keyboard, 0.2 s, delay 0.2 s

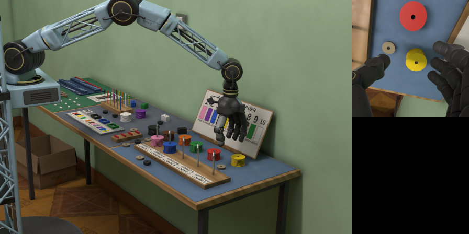R 216 713 1943, 0 100 1, 65 0 76, 71, tips 0 -48 176, 30 46 178, 0 46 178, -30 46 178. Base. Camera 821, 0 31 95, 100 -1 0

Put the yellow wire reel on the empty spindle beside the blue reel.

> d6 f10 s2
